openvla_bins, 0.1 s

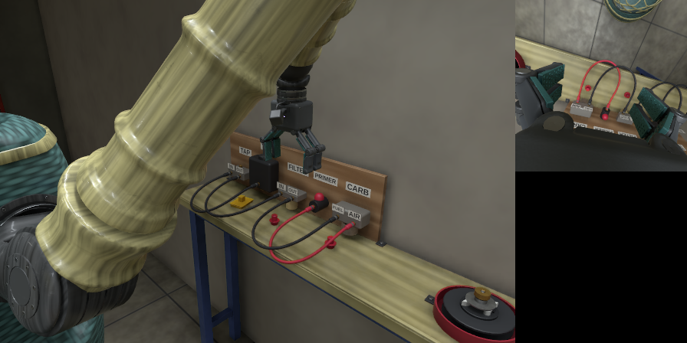R 77 -16 846, 2 93 36, -68 -25 69, 112. Camera 565, -2 -93 -36

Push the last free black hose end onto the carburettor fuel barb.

123 123 121 128 128 128 255
